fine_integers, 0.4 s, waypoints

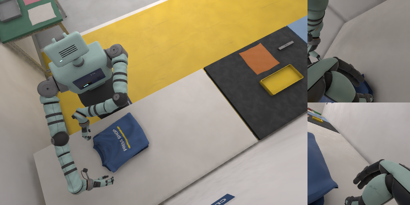R 663 -209 901, -7 46 -89, 71 65 28, 26, tips 12 20 105, 18 59 105, 4 59 105. L 330 -212 901, 0 4 -100, -86 52 2, 26, tips 13 -20 105, 17 -58 105, 3 -59 105. Base. Camera 766 97 2051, -32 17 -93, 52 85 -3
66280,-20937,90058,-10727,-26224,-5961,2641,1246,1985,10457,1793,5888,10500,355,5884,10528,32996,-21168,90059,-15382,27208,544,2600,1314,-1986,10496,1726,-5812,10519,321,-5880,10546,0,0,0

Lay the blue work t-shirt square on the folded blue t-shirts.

66731,-20872,105647,-11442,-26859,-5217,2644,1243,1997,10457,1861,5920,10558,358,5881,10532,31864,-21008,102530,-16044,27075,-806,2625,1318,-1966,10498,1723,-5819,10517,389,-5905,10550,0,4,0
